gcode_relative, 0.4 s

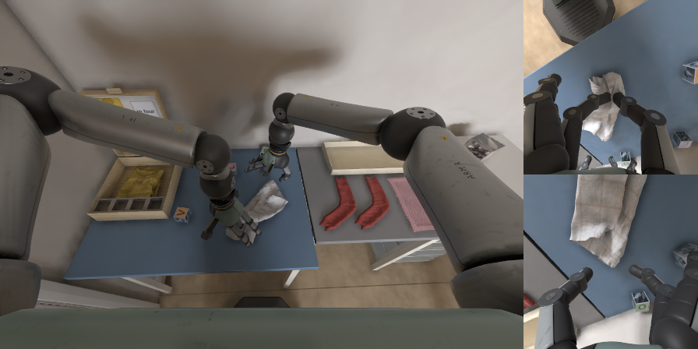R 599 -43 931, 4 6 -100, 34 94 7, 54, tips 0 -36 145, 23 102 129, 0 35 147, -23 102 129. L 381 98 966, 0 0 -100, 49 87 0, 0, tips 0 12 144, 23 -78 145, 0 -6 145, -23 -89 140. Base. Head 0 52. Camera 132 1 1545, 61 0 -79, 0 -100 0

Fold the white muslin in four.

T1 G91 G1 X0.0 Y-4.3 Z0.7 A0.5 B-0.2 C1.8 S54.6
T2 G91 G1 X2.5 Y-1.5 Z4.8 A-0.5 B0.0 C0.0 S0.0
